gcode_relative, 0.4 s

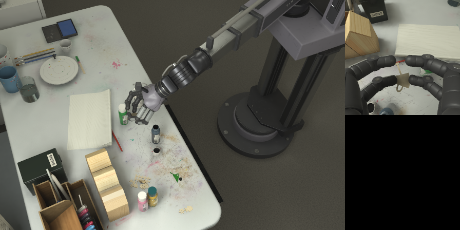R 871 224 144, 72 -16 -68, -22 -98 0, 12, tips 18 -16 129, 18 12 128, -18 17 131, -18 -17 131. Camera 1088 977 1214, -27 -52 -81, -91 42 3

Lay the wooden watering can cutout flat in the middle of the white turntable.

G91 G1 X35.9 Y-85.1 Z2.2 A-0.2 B-0.8 C0.2 S11.7
